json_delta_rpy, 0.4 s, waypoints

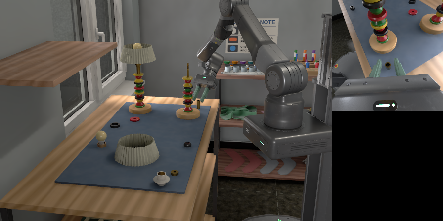R 244 -486 59, 55 45 -70, 63 -78 0, 35. Base. Camera 838 1338 699, -22 -91 -34, -97 24 -2

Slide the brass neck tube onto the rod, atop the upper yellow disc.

{"arm": {"position": {"x": 0.5, "y": 0.2, "z": -21.3}, "rotation": {"roll": 0.0, "pitch": -0.1, "yaw": 0.4}}, "base": {"forward": -0.2, "left": -0.1, "turn_left": 0.0}}
